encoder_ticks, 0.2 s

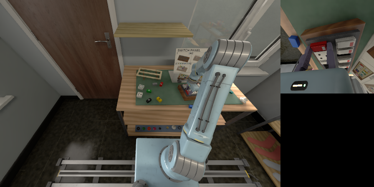R joints 18 35 -5 102 -10 51 43, 534 -189 74, -1 0 -100, 99 14 -1, 41. Torso joints 415. Base. Camera 14 187 637, 64 1 -77, 2 -100 0
2256,2451,1993,3203,1937,2633,2540,41,415,0,0,2048

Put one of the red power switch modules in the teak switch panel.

2260,2462,1998,3214,1953,2600,2544,31,413,0,0,2048
